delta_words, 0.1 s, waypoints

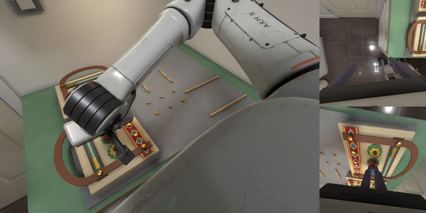R -162 392 253, -27 87 42, -84 0 -54, 13. L -430 242 -44, 0 100 0, 75 0 66, 128. Base. Head -41 48. Camera 489, 0 75 67, 100 0 0

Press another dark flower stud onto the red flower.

R down 1 away 1 tipaway 0 close 13 L down 1 away 1 B500500500 E505497
